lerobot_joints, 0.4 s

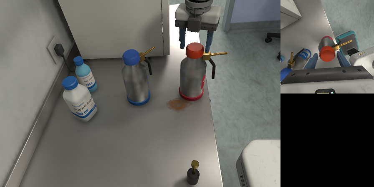R joints -46 13 106 0 62 65, 386 332 214, 0 0 -100, -34 -94 1, 64. Torso joints 510. Camera -150 416 622, 65 13 -75, 6 -99 -12
{"j1.pos": -45.6, "j2.pos": 12.6, "j3.pos": 106.1, "j4.pos": -0.1, "j5.pos": 61.6, "j6.pos": 65.5, "grip.pos": 58, "t1.pos": 509.6}

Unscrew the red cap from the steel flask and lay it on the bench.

{"j1.pos": -45.5, "j2.pos": 13.2, "j3.pos": 107.1, "j4.pos": -0.1, "j5.pos": 60.0, "j6.pos": 65.9, "grip.pos": 58, "t1.pos": 509.6}
